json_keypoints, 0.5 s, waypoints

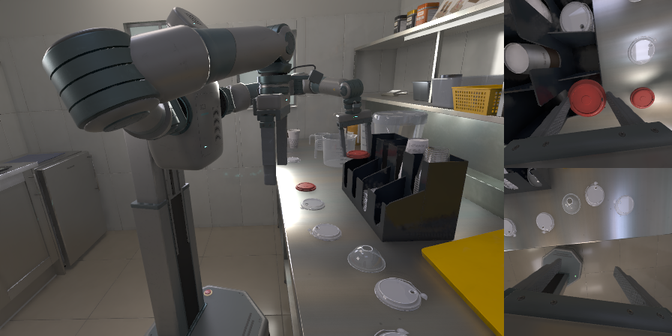R 424 -306 303, 0 0 -100, 0 -100 0, 128. L 642 304 190, 13 3 -99, -96 -24 -13, 89. Base. Camera 543 -890 494, -28 91 -30, 96 27 -6
{"right": {"points": [423.8, -306.3, 423.4, 423.6, -232.1, 303.5, 423.5, -380.1, 303.3]}, "left": {"points": [626.7, 300.1, 309.2, 589.7, 291.0, 183.0, 694.7, 317.3, 197.6]}, "base": [0.0, 0.0, 0.000]}

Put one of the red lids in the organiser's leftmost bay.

{"right": {"points": [423.8, -306.1, 423.4, 423.6, -232.0, 303.5, 423.6, -380.0, 303.4]}, "left": {"points": [637.6, 303.3, 234.9, 601.7, 294.5, 108.8, 704.6, 320.3, 123.1]}, "base": [-0.1, 0.0, -0.001]}
